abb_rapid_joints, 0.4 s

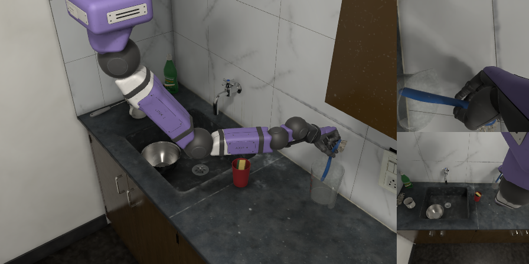R joints 31 27 71 -26 -42 -46, 639 -278 1068, 38 -52 -77, 86 50 8, 5, tips 15 36 122, 24 59 122, 7 53 122, -8 29 64, -17 31 56. Torso joints 487. Base. Camera -414 -992 2039, 45 67 -59, 82 -57 -3
MoveAbsJ [30.9,27.3,70.8,-25.8,-41.8,-45.8], vmax, fine, tool0;
g_MoveTo 4.7;
Set_thumb [15.2,36.0,121.9];
Set_index [24.3,58.7,122.1];
Set_middle [6.6,52.6,122.5];
Set_ring [-7.7,28.8,63.7];
Set_little [-16.8,31.2,56.0];
Set_torso [486.8];
Set_base [0.0,0.0,0.0];

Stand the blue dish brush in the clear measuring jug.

MoveAbsJ [30.3,27.6,60.5,-22.4,-32.7,-50.6], vmax, fine, tool0;
g_MoveTo 0.0;
Set_thumb [17.4,51.9,115.8];
Set_index [22.2,50.4,120.1];
Set_middle [5.6,46.2,119.5];
Set_ring [-8.1,28.6,62.9];
Set_little [-16.2,31.2,56.9];
Set_base [0.0,0.3,0.0];
